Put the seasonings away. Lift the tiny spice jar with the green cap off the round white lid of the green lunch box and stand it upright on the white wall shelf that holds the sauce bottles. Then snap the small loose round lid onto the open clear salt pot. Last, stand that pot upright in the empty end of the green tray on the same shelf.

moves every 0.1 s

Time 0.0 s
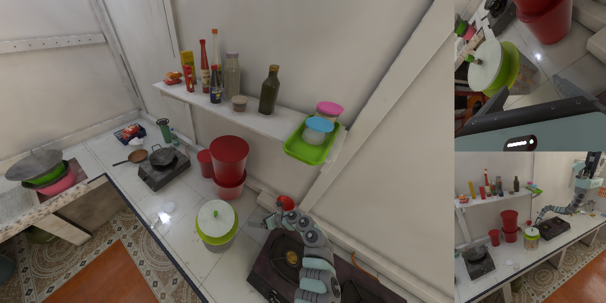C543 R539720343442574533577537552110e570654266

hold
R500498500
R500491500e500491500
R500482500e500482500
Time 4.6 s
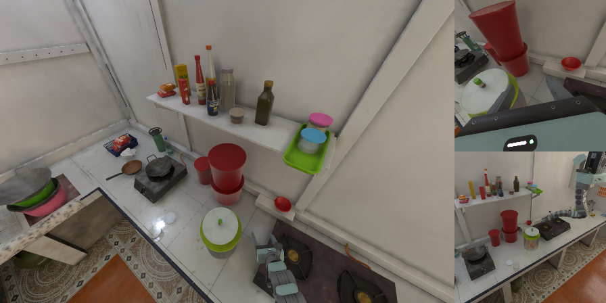C543 R542710322493557582600500508077e554664206

B540535463
B544537460
B547539458
B550542456
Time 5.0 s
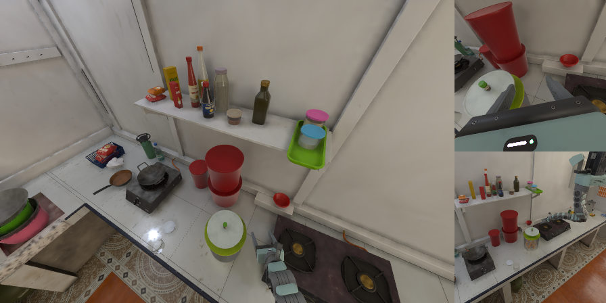C543 R542710322493557582600500508077e554664206

B551543454
B553544453
B554545452
B554545452
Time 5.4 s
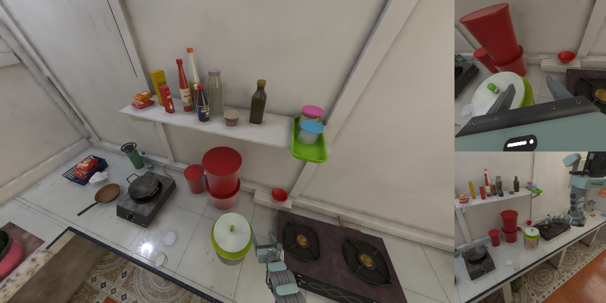C543 R542710322493558582600500508077e554664206

B554545452
B554545452
B553544453
B552542454
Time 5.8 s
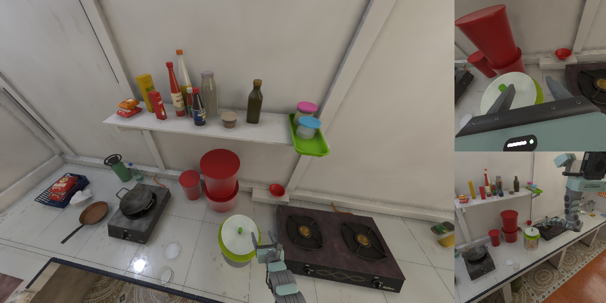C543 R542710322493558582600500508077e554664206

B550541456
B547539458
B544537460
B540535463
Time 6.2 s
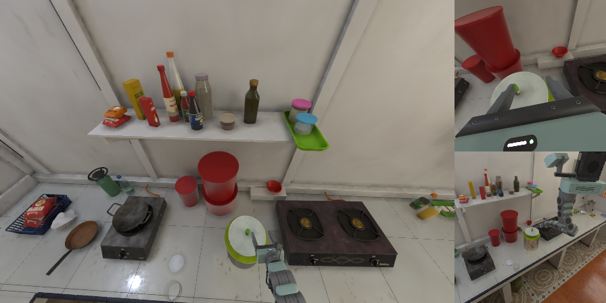C543 R542710322493557582600500508077e554664206

B537532467
B533529470
B529525473
B525521477
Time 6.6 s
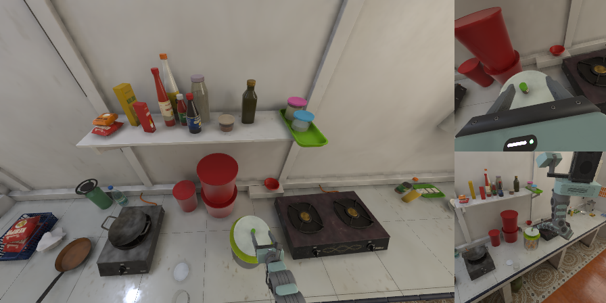C543 R542710322494558582600500508077e554665206

B520517482
B515513487
B510509491
B505505495
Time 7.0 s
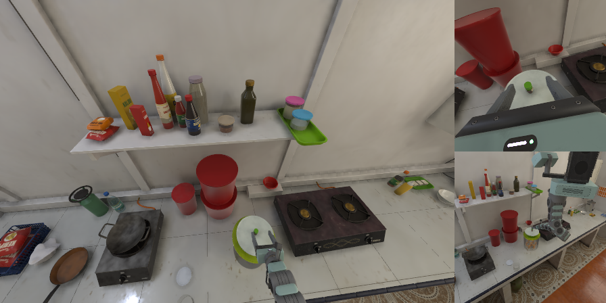C543 R542710322494557582600500508077e553665206

hold
hold
hold
hold
